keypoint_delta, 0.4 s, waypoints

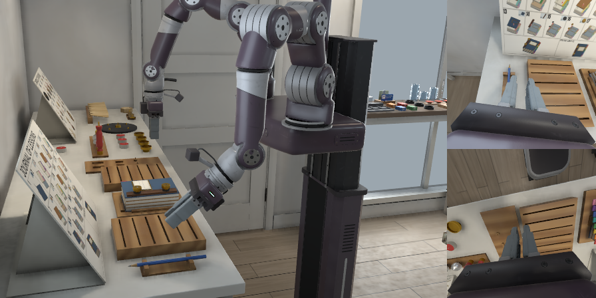R -228 434 1613, 0 100 -1, 28 -1 -96, 12. L -100 457 988, -74 66 -14, -16 3 99, 22. Base. Camera 1426, 1 28 96, 100 -3 0

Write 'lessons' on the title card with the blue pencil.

R500500499499500502499500502 L460549468501500480511502482 B500500500
